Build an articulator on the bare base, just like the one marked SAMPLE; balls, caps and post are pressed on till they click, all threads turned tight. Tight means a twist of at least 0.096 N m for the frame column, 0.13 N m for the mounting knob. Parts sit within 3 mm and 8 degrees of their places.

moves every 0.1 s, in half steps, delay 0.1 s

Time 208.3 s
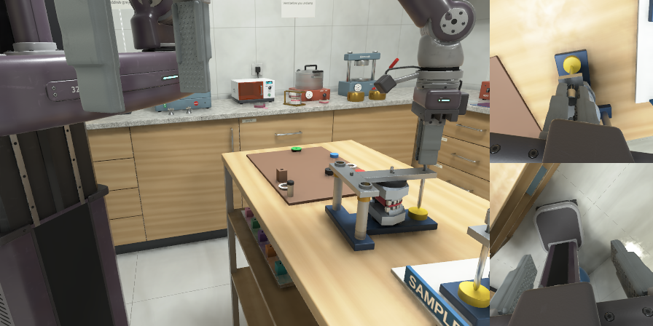C519 R482504317501600500455500410094e440392331 L579548393500600500474500403012e530443405

L497504501
hold
hold
hold
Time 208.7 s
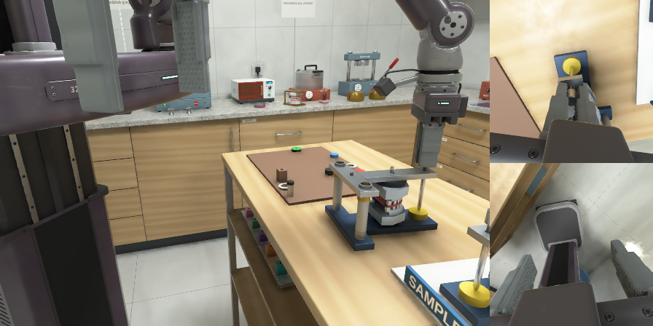C519 R482504317501600500455500410094e440392331 L579549393500600500474500403012e531443405

L497500501
L497498501500500500511
hold
hold
hold
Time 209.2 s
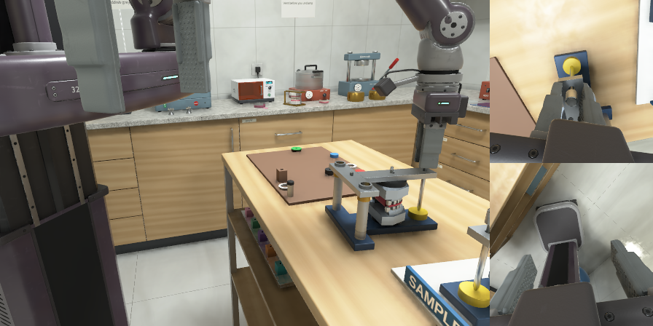C519 R482505317501600500455500410094e440392331 L580549393500600500474500403023e530443405

L497494501
L497476503
L494460508
L485460535500500500503
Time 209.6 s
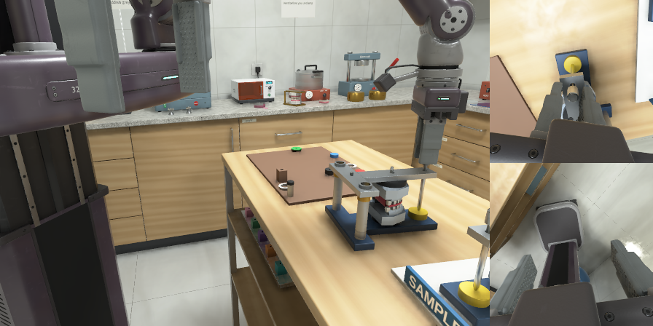C519 R482505317501600500455500410094e440392331 L579544394500600500474500403023e529439406

L473472567500500500504
L469490587
L468508595502500501503
L467520597
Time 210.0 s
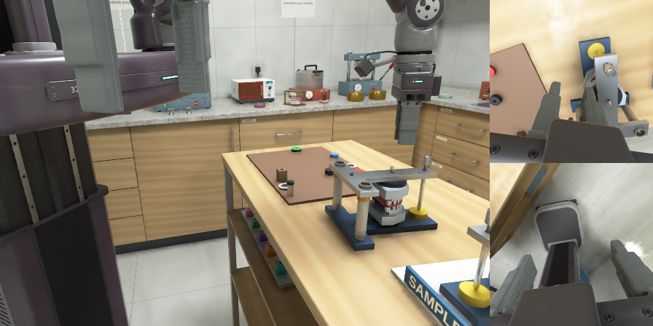C519 R481504317501600500455500410094e440392331 L573542411500600500474500403030e526433416

L465522596
L463522595
L464522593502500501504
L465522596
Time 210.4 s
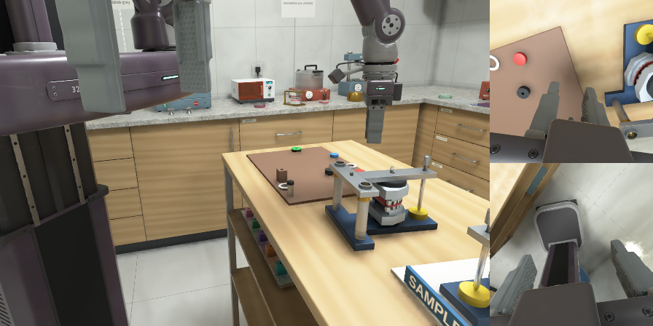C519 R482504317501600500455500410094e440392331 L566547431500600500474500403034e525433428

L464522598502498501503
L465524596
L465522596
L465522596
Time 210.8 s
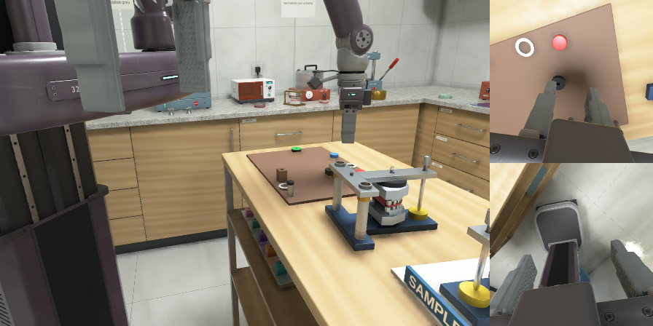C519 R482504317501600500455500410094e440392331 L559552452499600499475499403037e523436441

L465522596503500499505
L463522595
L462522597
L464522598
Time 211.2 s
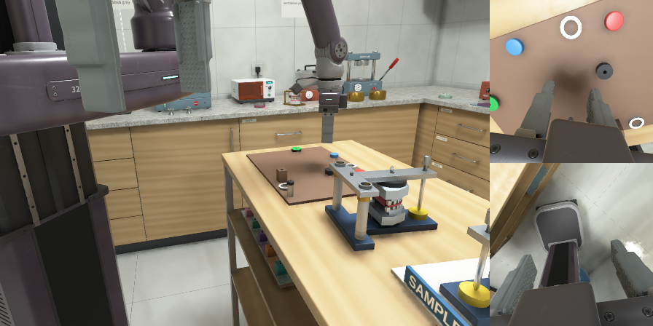C519 R482504317501600500455500410094e441392330 L552558473500600499475499403042e520441455

L465522596502500501504
L466522594
L466522594
L465522591
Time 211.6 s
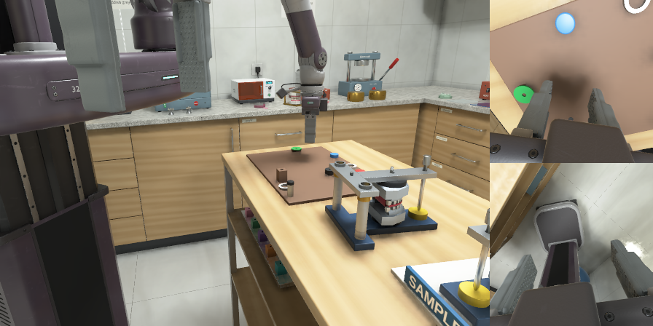C519 R482504317501600500455500410094e440392330 L545563494500600499475499403046e515448468

L468522584503500499503
L477518564
L484516543
L491508520
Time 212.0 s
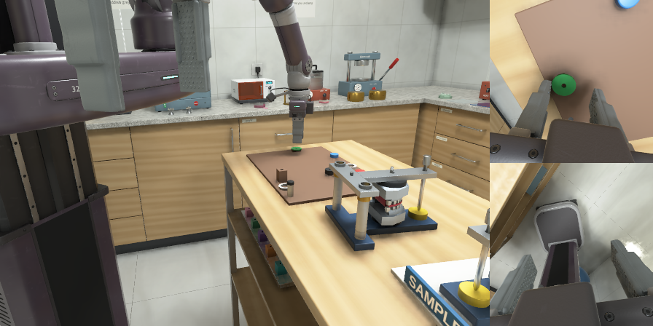C519 R482504317501600500455500410094e440392330 L540568508500600499474499403049e511455477

L496502505
hold
L498498499
L500500500
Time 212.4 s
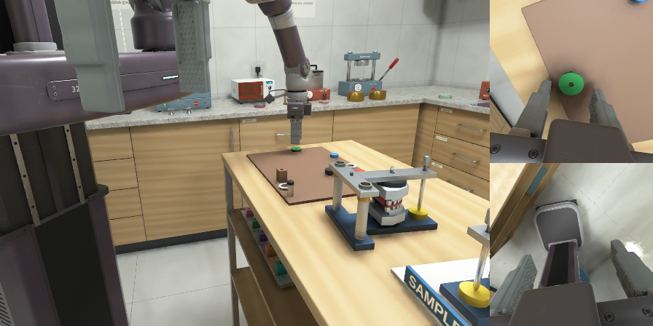C519 R482504317501600500455500410094e441392330 L539568509500600500474500403049e511456477

L500510500
L501522498
L499526497
L499522497
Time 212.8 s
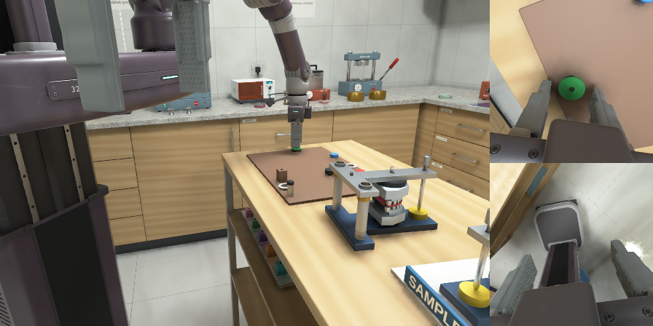C519 R482504317501600500455500410094e440392330 L540573509500600500475500403049e511460477

L498512499
hold
hold
L499496497500500500460
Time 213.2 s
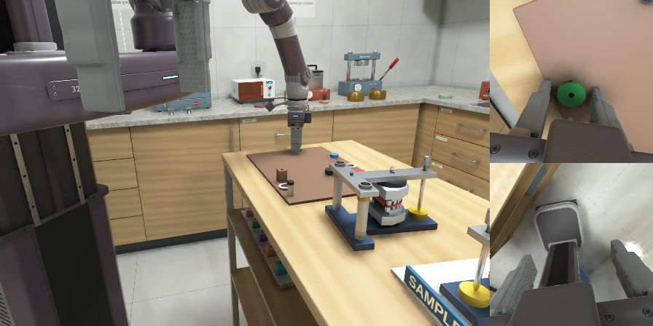C519 R482504317501600500455500410094e441392330 L540574509500600500475500403049e511461477

L499498497500500500460
L498498499500500500467
hold
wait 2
L500478491
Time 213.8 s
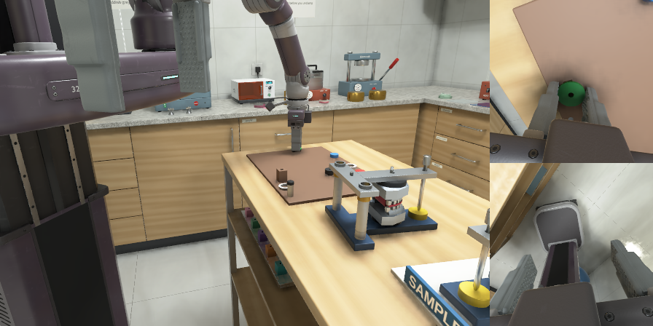C519 R482504317501600500455500410094e441392330 L540574509500600500475500403032e511461477

L503458477
L509450449
L515454419
L519464401
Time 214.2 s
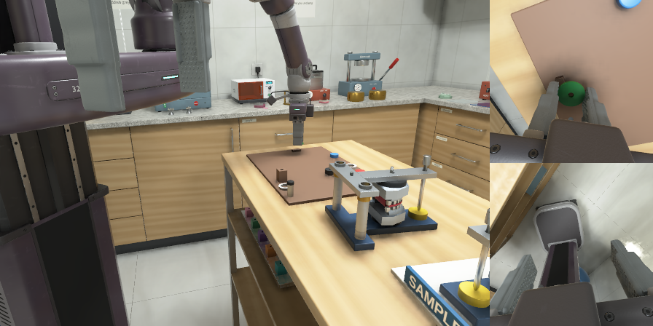C519 R482504317501600500455500410094e441392330 L541566501500600500475501403032e513450471

L519472395
L520478398
L521478396
L520478393
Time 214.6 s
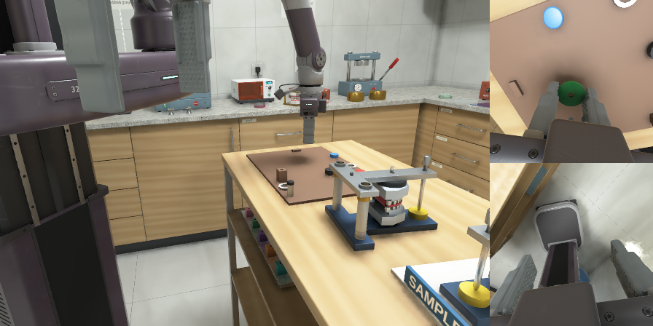C519 R482504317501600500455500410094e441392330 L546561479500600501475501403032e518441458

L520476393
L518476392
L520476393
L519478395
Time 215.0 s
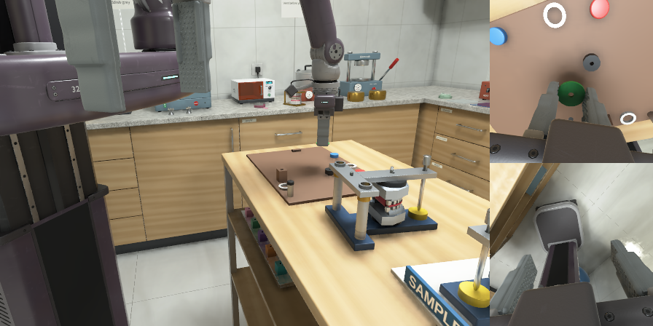C519 R482504317501600500455500410094e441392331 L550556456500600501475501403032e521435443

L519478395
L520478393
L520476393
L520476393
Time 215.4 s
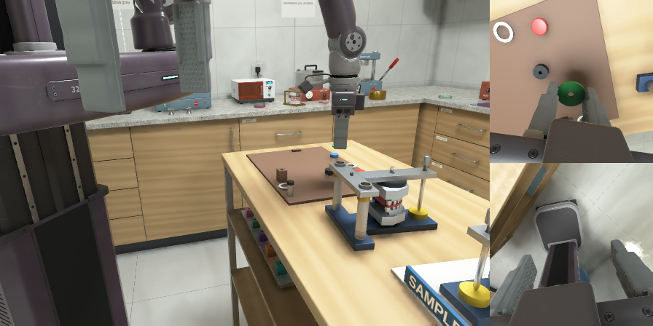C519 R482504317501600500455500410094e441392331 L555551434500600501475501403032e523432427

L518476394
L518476392
L520478393
L520478398
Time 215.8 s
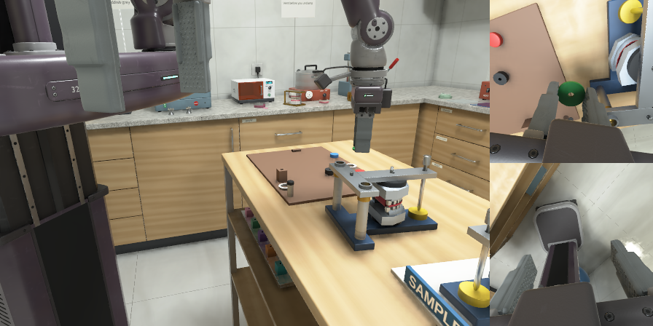C519 R482504317501600500455500410094e440392331 L560546411500600501475501403032e522430413

L517482405
L515490426
L508498451496502498500
L504500476
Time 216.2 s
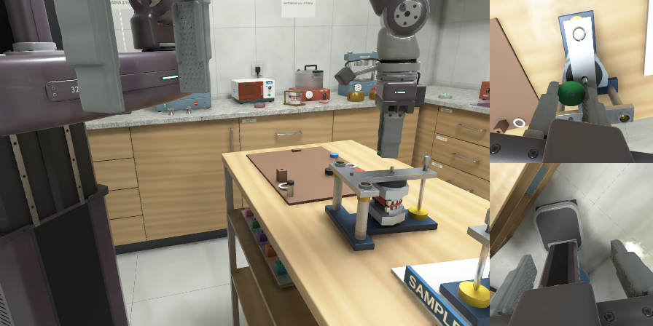C519 R482505317501600500455500410094e440392331 L563544393500600501474501403032e522431404

hold
hold
hold
hold
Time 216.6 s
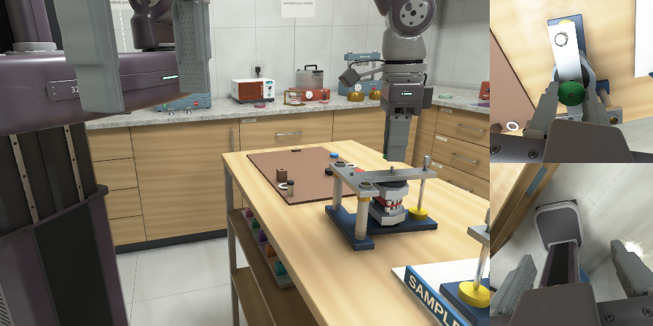C519 R482504317501600500455500410094e440392331 L564544391500600500474500404032e522431404

L498504499
L498508499
L498508499
L498508499
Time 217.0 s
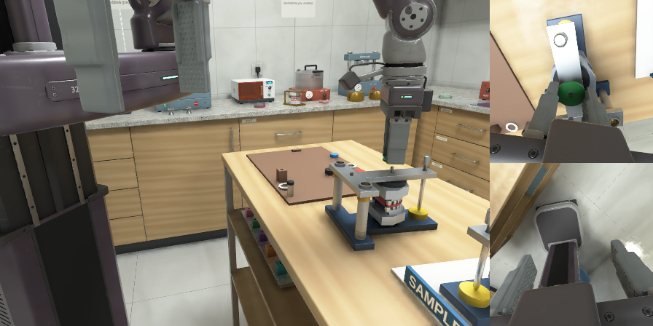C519 R482504317501600500455500410094e440392331 L564546391500600500474500404032e523433403

L498508499
L497508501
L497508501
L498508499
